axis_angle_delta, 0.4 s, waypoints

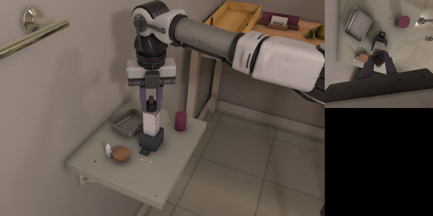R 704 -494 137, 0 0 -100, -90 44 0, 26. Camera 1015 13 571, -45 -66 -60, -83 55 2

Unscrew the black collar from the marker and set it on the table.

position: 0.0 0.0 0.0; rotation: 0.00 0.00 1.00 56.4; gripper: 0.0
